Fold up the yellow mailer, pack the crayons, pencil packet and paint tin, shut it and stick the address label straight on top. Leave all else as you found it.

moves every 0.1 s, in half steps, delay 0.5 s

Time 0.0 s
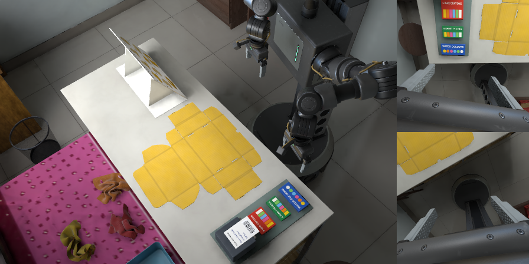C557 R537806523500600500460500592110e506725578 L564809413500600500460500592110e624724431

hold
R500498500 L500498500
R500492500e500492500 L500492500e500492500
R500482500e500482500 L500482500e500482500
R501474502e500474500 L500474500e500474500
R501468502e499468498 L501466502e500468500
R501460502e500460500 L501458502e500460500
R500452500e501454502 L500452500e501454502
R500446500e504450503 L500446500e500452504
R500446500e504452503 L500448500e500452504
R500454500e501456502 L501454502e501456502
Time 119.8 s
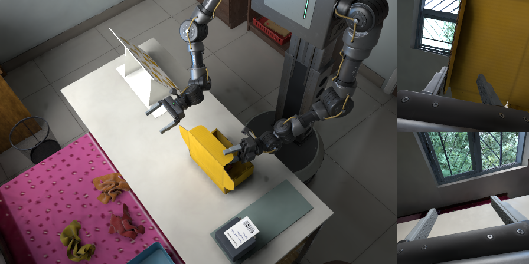C557 R425833474419514443443499582109e473786562 L501829428410483461487598488060e617806474

L549486433534494514500
L546490421534496514500
L539494409535496516500
L531500402535496516500
L520504398535496516500
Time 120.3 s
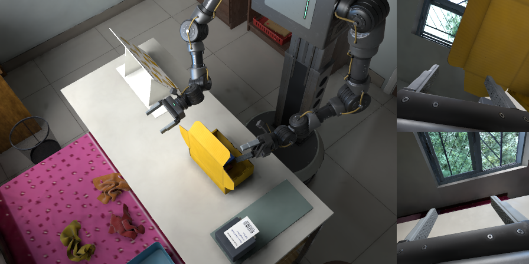C557 R425833474419514443443499582109e473786562 L517822423413484454477597510108e632806477

L510508399535496516500
L497512405534496514500
L491514411534496514500
L483516421535496516500
L477520431537496515500
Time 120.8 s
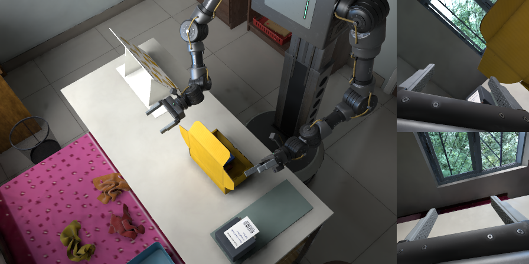C557 R426833474419514443443499582109e473786562 L527821400417487446463585537110e634804470

L471520443536494513500
L470518453534494514500
L467518465534494514500
L467518474534494514500
L467518483536494513500
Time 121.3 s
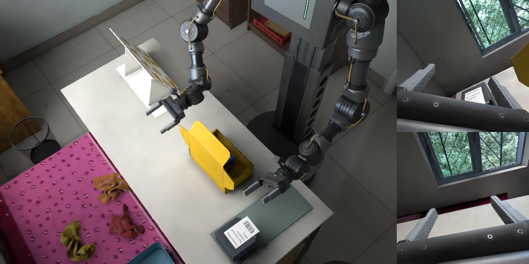C557 R425833474419514443443499582109e473786562 L524825378420493441450563559110e622803460

L470516488536496513500
L473514496534496514500
L475512499534494514500
L479510504535494512500
L483506506534496510500
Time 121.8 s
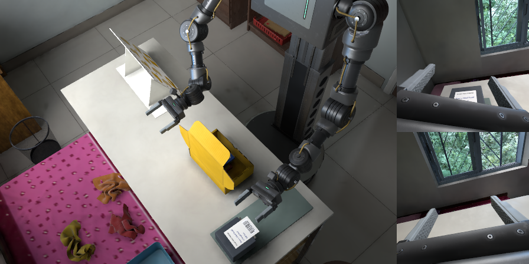C557 R425833474419514443443499582109e473786562 L516830369424501435440535572110e608801457

L489506505521496507500
L496502502
hold
hold
hold
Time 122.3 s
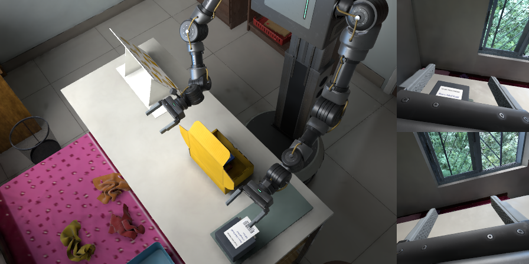C557 R425833474419514443443499582109e473786562 L510833368426511434435507575110e601800458

R504498500 L501500502500502500500
R509498500 L501500506
R520500490 L494498519
R529500481 L487498531
R530500487 L494500532
R528500502 L509500527
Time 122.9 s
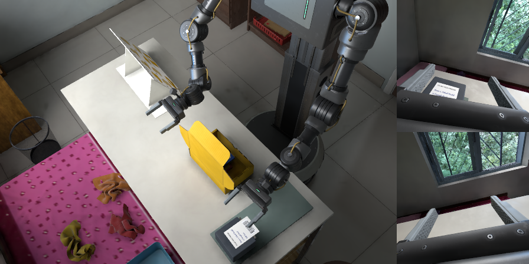C557 R425833474419514443443499582109e473786562 L509833369426514434433501575110e600800459

R530502510 L520502526
R536502509500498500500e504504503 L520502530500502500500
R545502504499492498500 L513504540500508500500
R550502497497484499500 L508504547501514502500
R557500485497480499500 L498502559503520501500
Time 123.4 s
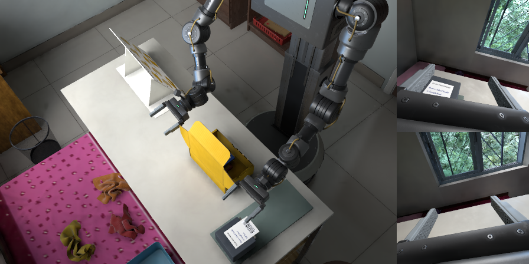C557 R430833472419514443443499582109e475787560 L508833374426514435434501575110e600802463

R560498477497480499500 L493500566503522501500
R561500465496478497500 L482500567501522502500
R554504460496480497500e505498484 L477502561502520504500
R540500464499488498500 L477500547e496502515
R526496476 L485498532e493504521
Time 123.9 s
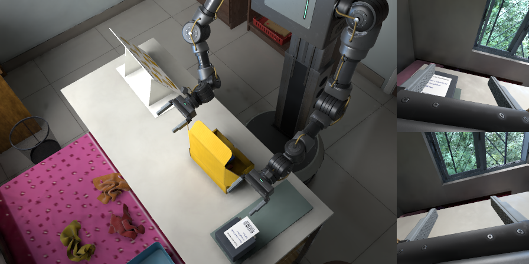C557 R440834474424514437436500577109e475788564 L512834383421514440439500579110e610805469

R525500492500498500500 L496500524500502500500e502506521
R528504506 L509504527e512506519
R536506513 L518506531
R542510517 L525510537
R548518521503498496500e527524527 L530518538503502496500
